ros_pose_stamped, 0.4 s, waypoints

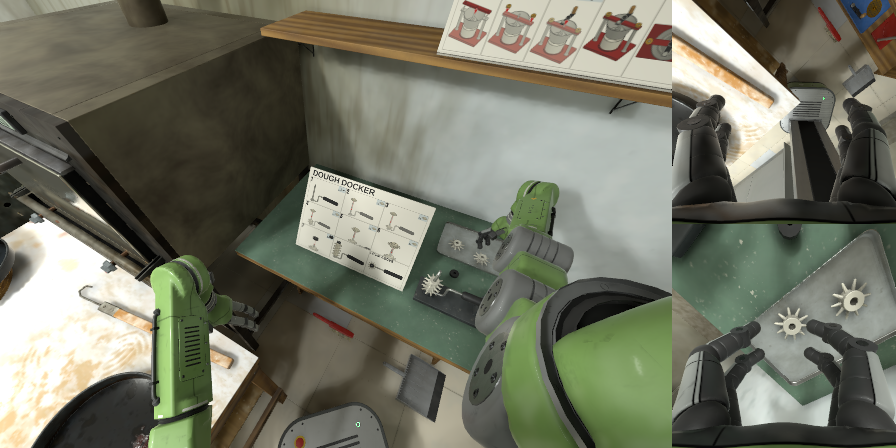R 460 -651 78, -1 3 -100, 98 21 -1, 50, tips 18 -33 146, 18 33 147, -18 32 147, -18 -33 147. L 393 201 130, 0 0 -100, 0 -100 0, 126, tips 18 74 147, 18 -74 147, -18 -74 147, -18 74 147. Base. Camera 105 -19 811, 63 -15 -76, -24 -97 0
right_pose: {position: {x: 0.4600, y: -0.6511, z: 0.0776}, orientation: {x: -0.630, y: -0.777, z: -0.008, w: 0.014}}
right_gripper: {position: 0.0502}
right_thumb: {thumb_x: 0.0183, thumb_y: -0.0332, thumb_z: 0.1464}
right_index: {index_x: 0.0184, index_y: 0.0330, index_z: 0.1466}
right_middle: {middle_x: -0.0184, middle_y: 0.0325, middle_z: 0.1467}
right_ring: {ring_x: -0.0184, ring_y: -0.0326, ring_z: 0.1467}
left_pose: {position: {x: 0.3929, y: 0.2005, z: 0.1295}, orientation: {x: -1.000, y: 0.000, z: 0.000, w: 0.001}}
left_gripper: {position: 0.1261}
left_thumb: {thumb_x: 0.0184, thumb_y: 0.0740, thumb_z: 0.1466}
left_index: {index_x: 0.0184, index_y: -0.0741, index_z: 0.1465}
left_middle: {middle_x: -0.0184, middle_y: -0.0741, middle_z: 0.1465}
left_ring: {ring_x: -0.0184, ring_y: 0.0741, ring_z: 0.1465}
base: {forward: 0.0000, left: 0.0000, turn_left: 0.000}

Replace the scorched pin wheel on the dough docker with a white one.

right_pose: {position: {x: 0.5100, y: -0.6304, z: 0.0719}, orientation: {x: -0.511, y: -0.859, z: 0.004, w: -0.042}}
right_gripper: {position: 0.0749}
right_thumb: {thumb_x: 0.0183, thumb_y: -0.0468, thumb_z: 0.1464}
right_index: {index_x: 0.0184, index_y: 0.0468, index_z: 0.1466}
right_middle: {middle_x: -0.0184, middle_y: 0.0472, middle_z: 0.1467}
right_ring: {ring_x: -0.0184, ring_y: -0.0468, ring_z: 0.1467}
left_pose: {position: {x: 0.3942, y: 0.2001, z: 0.1290}, orientation: {x: -1.000, y: 0.000, z: 0.000, w: 0.000}}
base: {forward: 0.0000, left: 0.0001, turn_left: -0.001}
